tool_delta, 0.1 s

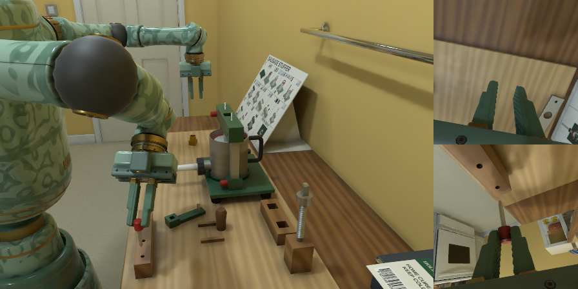R -142 359 501, -7 71 -70, 100 0 -10, 15. L -78 326 1223, 1 100 0, 99 -1 13, 22. Base. Camera 485, 0 39 92, 100 1 0

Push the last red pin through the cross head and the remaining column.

R499501498500500500485 L500500500 B500500500
